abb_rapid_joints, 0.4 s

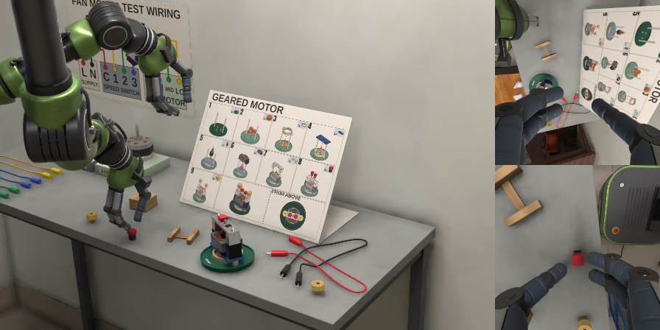R joints -49 6 69 -36 -48 -119, 409 87 52, 0 0 -100, -99 -11 0, 24, tips 0 -21 145, 12 20 147, -12 20 146. L joints -30 -3 117 -26 -62 -139, 519 22 313, 31 -15 -94, 95 12 29, 33, tips 0 26 145, 12 -25 147, -12 -25 147. Torso joints 832. Base. Camera -461 -1282 855, 61 68 -39, 73 -68 -4
T_ROB_R: MoveAbsJ [-49.4,5.7,68.6,-35.8,-48.4,-119.0], vmax, fine, tool0;
T_ROB_R: g_MoveTo 24.3;
T_ROB_R: Set_thumb [0.0,-21.3,145.4];
T_ROB_R: Set_index [11.5,20.0,146.8];
T_ROB_R: Set_middle [-11.5,20.1,146.4];
T_ROB_L: MoveAbsJ [-30.0,-2.8,116.9,-26.4,-62.0,-139.1], vmax, fine, tool0;
T_ROB_L: g_MoveTo 33.4;
T_ROB_L: Set_thumb [0.0,25.6,145.1];
T_ROB_L: Set_index [11.5,-24.9,146.7];
T_ROB_L: Set_middle [-11.5,-24.9,146.7];
Set_torso [831.7];
Set_base [0.0,0.0,0.0];

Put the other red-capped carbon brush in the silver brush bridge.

T_ROB_R: MoveAbsJ [-49.2,6.7,64.8,-37.4,-46.5,-116.5], vmax, fine, tool0;
T_ROB_R: Set_thumb [0.0,-21.2,145.4];
T_ROB_R: Set_index [11.5,19.9,146.9];
T_ROB_R: Set_middle [-11.5,19.4,146.4];
T_ROB_L: g_MoveTo 33.6;
T_ROB_L: Set_thumb [0.0,25.0,145.1];
T_ROB_L: Set_index [11.5,-24.5,146.9];
T_ROB_L: Set_middle [-11.5,-24.5,146.9];
